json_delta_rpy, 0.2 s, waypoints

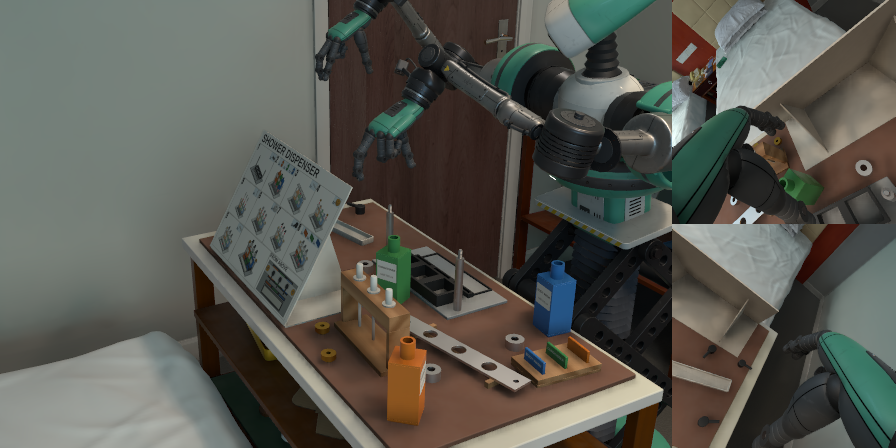R 384 -450 1180, 0 0 -100, 100 0 0, 96, tips 15 -12 123, 23 106 124, 6 106 125, -10 40 69, -22 39 61. L 488 -97 1077, 0 0 -100, -100 0 0, 96, tips 15 12 123, 23 -106 124, 6 -106 125, -10 -40 66, -21 -39 60. Base. Camera 1270 1227 1627, -42 -82 -40, -89 46 -1

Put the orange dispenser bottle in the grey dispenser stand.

{"right": {"position": {"x": 0.1, "y": -0.2, "z": -0.2}, "thumb": {"thumb_x": -0.1, "thumb_y": 0.3, "thumb_z": 0.1}, "index": {"index_x": 0.1, "index_y": 0.1, "index_z": 0.0}, "middle": {"middle_x": -0.4, "middle_y": 0.0, "middle_z": 0.0}, "ring": {"ring_x": -0.1, "ring_y": 0.5, "ring_z": -2.8}, "little": {"little_x": 1.0, "little_y": 0.2, "little_z": -1.3}}, "left": {"position": {"x": 0.8, "y": 12.5, "z": -2.4}, "rotation": {"roll": 0.0, "pitch": 0.0, "yaw": -1.0}, "grip": 0.95, "thumb": {"thumb_x": 0.0, "thumb_y": -7.0, "thumb_z": 1.0}, "index": {"index_x": 0.0, "index_y": 10.0, "index_z": 1.0}, "middle": {"middle_x": 0.0, "middle_y": 7.0, "middle_z": 0.0}, "ring": {"ring_x": -0.5, "ring_y": -0.1, "ring_z": -0.1}, "little": {"little_x": 0.2, "little_y": 0.0, "little_z": -0.2}}, "base": {"forward": 0.0, "left": -0.1, "turn_left": 0.0}}
